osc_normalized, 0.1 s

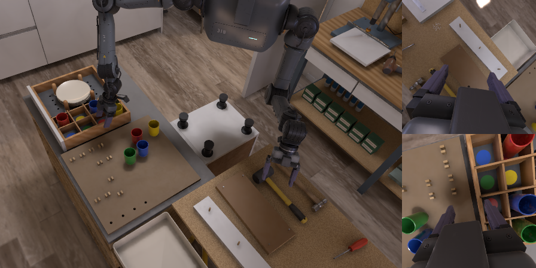R 320 -551 137, 26 -23 -94, -66 -75 0, 72. L 559 280 355, 50 0 -87, 0 -100 1, 94. Camera 1307 22 1443, -63 -5 -78, -22 97 11

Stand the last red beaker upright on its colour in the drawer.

[-0.011, 0.144, 0.001, -0.003, -0.001, 0.056, -0.53, 0.000, 0.000, 0.000, 0.000, 0.000, 0.000, -1.00]
